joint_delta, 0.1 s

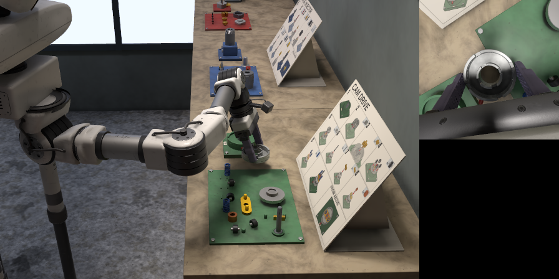R joints 9 94 -86 102 -105 94 93, 694 337 947, 34 0 -94, -2 -100 -1, 82. Torso joints 625. Base. Camera 924 -1001 1734, -23 84 -49, 97 26 -1

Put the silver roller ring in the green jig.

R483506511500510483427492 B500500500
